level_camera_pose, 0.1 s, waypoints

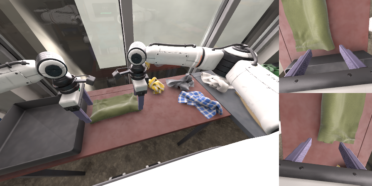R -7 408 306, 0 100 -1, -25 1 97, 90. L -250 407 236, 0 100 0, 25 0 -97, 90. Base. Head -14 49. Camera 1277, 0 75 66, 100 0 0
R498602327500600499475501597090 L437602309500600500525500403090 B500500500 E500500

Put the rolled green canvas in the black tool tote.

R498607327500600499476501597078 L437607308500600500526500403076 E496498
